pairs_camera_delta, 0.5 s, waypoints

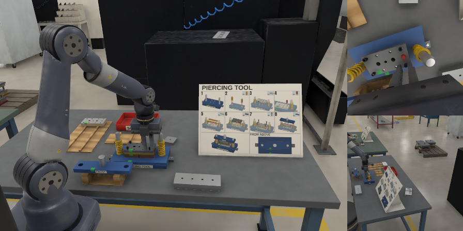R -99 126 1069, 5 90 43, 99 0 -13, 17. Base. Camera 650, -4 -90 -43

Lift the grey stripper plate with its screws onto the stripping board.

position x=+13 y=+2 z=-6 rotation rx=-0.2 ry=-0.3 rz=+0.3 grip=-3 | base forward=+0 left=+0 turn_left=+0.1
